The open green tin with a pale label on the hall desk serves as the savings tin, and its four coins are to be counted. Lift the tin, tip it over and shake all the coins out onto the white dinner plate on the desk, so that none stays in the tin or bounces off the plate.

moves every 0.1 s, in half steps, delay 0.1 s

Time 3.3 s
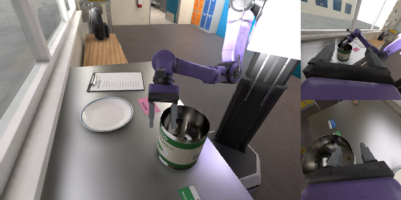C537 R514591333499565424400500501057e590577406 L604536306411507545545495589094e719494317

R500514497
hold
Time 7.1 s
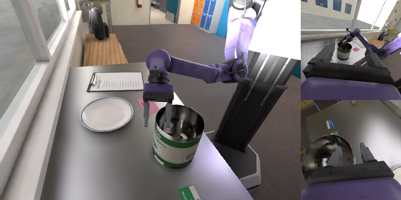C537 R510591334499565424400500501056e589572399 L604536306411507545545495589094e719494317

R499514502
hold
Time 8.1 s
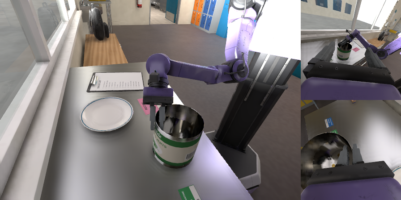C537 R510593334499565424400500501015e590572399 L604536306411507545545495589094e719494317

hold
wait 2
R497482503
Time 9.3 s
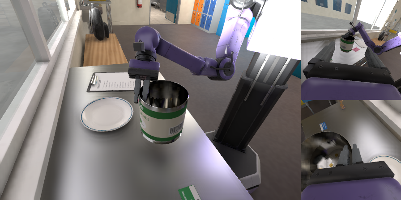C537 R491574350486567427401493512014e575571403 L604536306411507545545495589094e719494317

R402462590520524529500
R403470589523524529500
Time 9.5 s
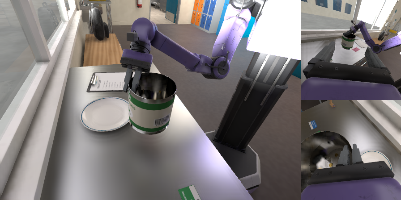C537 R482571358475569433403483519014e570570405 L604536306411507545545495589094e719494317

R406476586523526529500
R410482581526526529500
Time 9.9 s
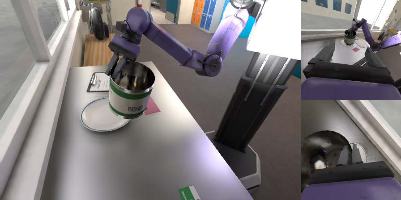C537 R465567374452572450412461528014e564569408 L604536306411507545545495589094e719494317

R420494566528522526500e481486498
R425498560530522527500e492480478
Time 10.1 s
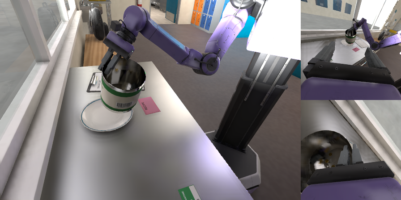C537 R457567380443572460418452530014e562568409 L604536306411507545545495589094e719494317

R430502554532520527500e498474465
R438506547534518525500e498480475
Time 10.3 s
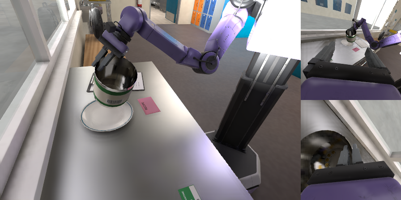C537 R450567385434570471425442530014e562566406 L604536307411507545545495589094e719494317

R443508541535516524500e498484480
R449512533535514524500e501488483
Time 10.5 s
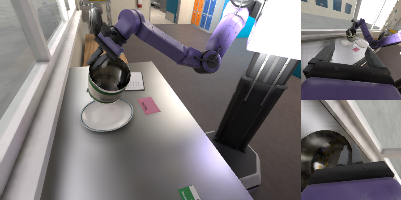C537 R445568390428567482431433527014e561564404 L604536306411507545545495589094e719494317

R456516526536510522500e505488481
R466518516535508521500e510490482
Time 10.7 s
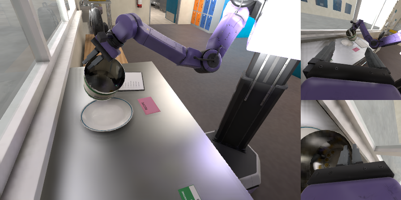C537 R440569392423563492437425521014e561563403 L604536307411507545545495589094e719494317

R475518511533506520500e510498490
R483518504527504517500e510504498
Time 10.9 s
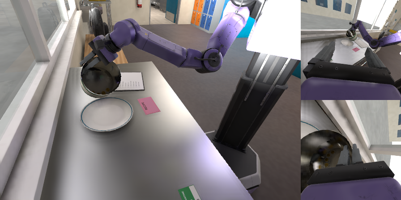C537 R437571394419558500443419514014e562563402 L604536306411507545545495589094e719494317

R490514502523502513500e509504495
R496508499514500509500e508500494
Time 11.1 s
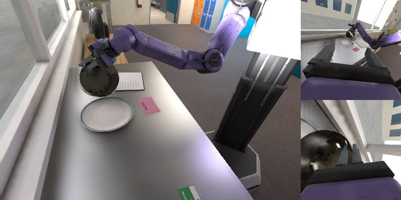C537 R436573394416554505447416509014e563563402 L604536306411507545545495589094e719494317

R501504498
hold
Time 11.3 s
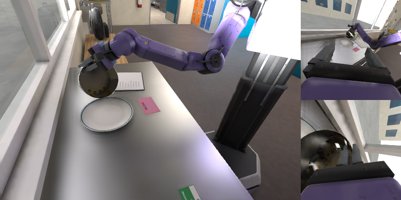C537 R436573394415552507448415506014e564563401 L604536306411507545545495589094e719494317

hold
hold
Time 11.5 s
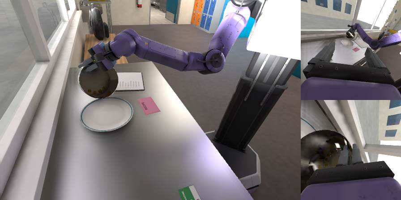C537 R436573394415552507448415506014e564563401 L604536306411507545545495589094e719494317

R504502495512500505500
R506504492521500509500e516504493
R509508492529500516500e526506488
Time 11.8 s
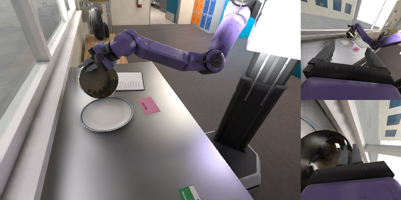C537 R436574394414551509449414503014e565564401 L604536307411507545545495589094e719494317

R508508494532500518500e527508489
R510512490536500522500e529508490
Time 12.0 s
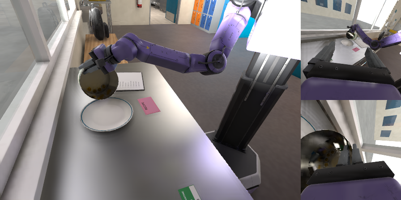C537 R437574393412545513454411495014e567564399 L604536306411507545545495589094e719494317

R512516489538500523500e525512498
R514524483536500522500
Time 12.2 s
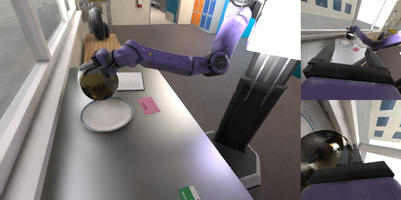C537 R437576392409537518460410485014e570565399 L604536306411507545545495589094e719494317

R516528477538500521500e513522519
R516526474535500521500e509520518
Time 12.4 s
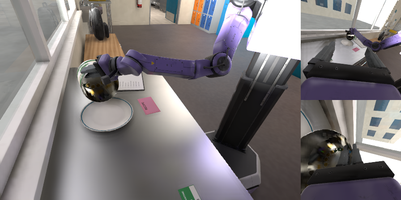C537 R439578391407528522466409474014e571568401 L604536306411507545545495589094e719494317

R516518474532500518500e504514514
R513512477526500516500e504508508
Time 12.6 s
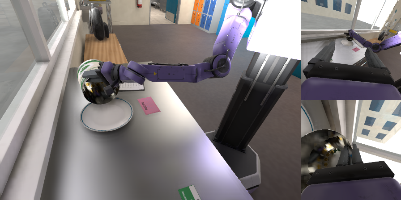C537 R440581388405520524472411464014e572569402 L604536306411507545545495589094e719494317

R514508480523500513500e501504506
R512506482520498511500e501502506
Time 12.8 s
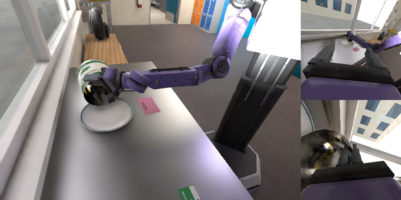C537 R441582386404513526476413457014e572569403 L604536306411507545545495589094e719494317

R512504482520500511500e496502507
R511504483518500510500e495502506
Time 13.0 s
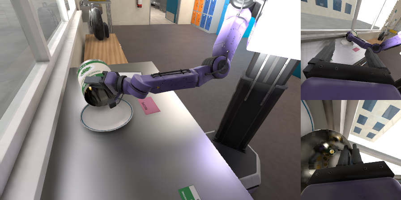C537 R442583384404509526479415452014e572570403 L604536306411507545545495589094e719494317

R512504482520500511500e495504506
R512504482518500510500e493502505
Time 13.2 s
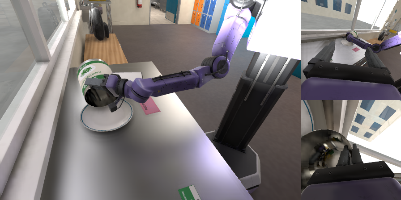C537 R443583382404504527482417447014e571570404 L604536306411507545545495589094e719494317

R512504482520500511500e492500506
R511500480518500512500
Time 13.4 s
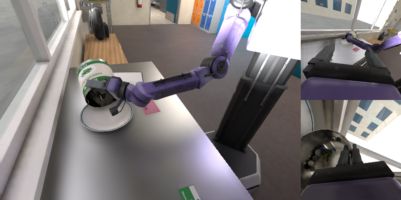C537 R444584381404499527485419443014e571570404 L604536306411507545545495589094e719494317

R512498482518498512500
R512496482518498510500
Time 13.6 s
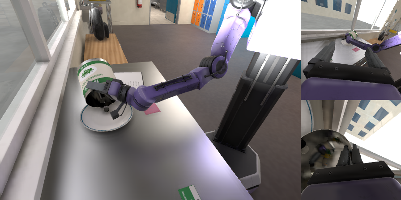C537 R445584379404494527488422438014e570570405 L604536306411507545545495589094e719494317

R511496483518500510500
R510496482518500510500
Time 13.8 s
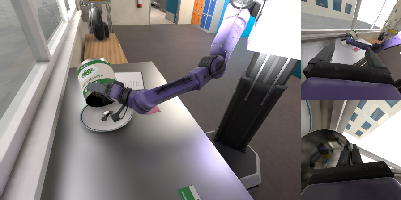C537 R446584377404490526490426434014e569570406 L604536306411507545545495589094e719494317

R508496484517500511500
R500492500512500507500
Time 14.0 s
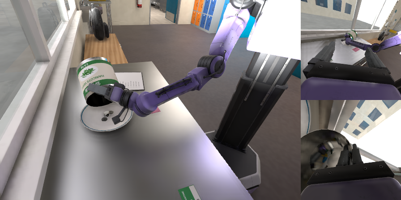C537 R447584375404485525492429430014e568569406 L604536306411507545545495589094e719494317

R491486514
R496494507
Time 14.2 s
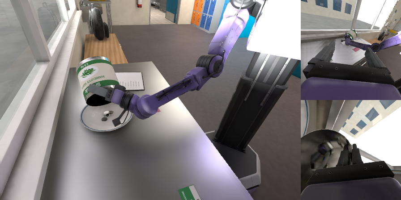C537 R447583376405482525494431428014e567570407 L604536306411507545545495589094e719494317

R506504492
R505502494
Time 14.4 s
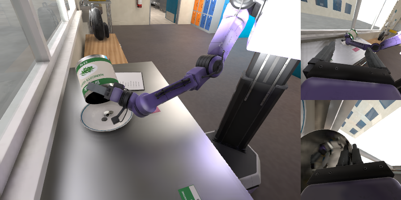C537 R447583376405482525494431428014e567570407 L604536307411507545545495589094e719494317

R495490509
R498494506
